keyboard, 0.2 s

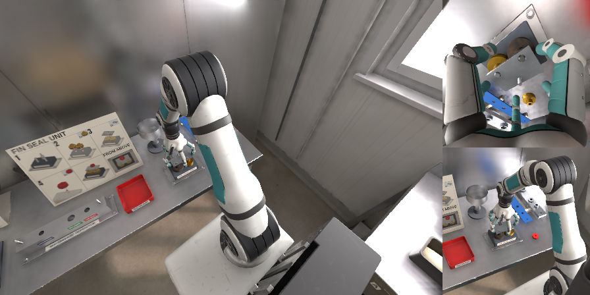R -208 730 545, 0 100 0, -56 0 83, 112, tips 0 -64 147, 61 -20 147, 37 52 147, -38 52 146, -61 -20 147. Camera 831, 0 77 63, 100 0 0

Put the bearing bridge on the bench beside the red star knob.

> f8 x17 thumb 0 7 0 index -6 2 0 middle -4 -6 0 ring 4 -5 0 little 7 2 0
